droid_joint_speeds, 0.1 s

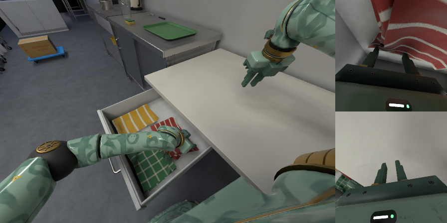R joints 116 95 -80 123 134 -128 -84, 412 -475 935, 16 -14 -98, -42 -91 6, 24. L joints 84 -7 -106 88 62 -48 44, 396 -232 680, 9 -62 -78, 98 18 -3, 64. Torso joints 170. Base. Head -25 50. Camera 216 -33 1196, 58 -27 -77, -42 -91 0

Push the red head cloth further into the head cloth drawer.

[0.00, 0.00, 0.00, 0.00, 0.00, 0.00, 0.00, 0.78, -0.04, -0.02, 0.00, 0.03, -0.07, -0.05, 0.08, 0.33, 0.000, 0.000, 0.000, 0.00, 0.00, 0.00]
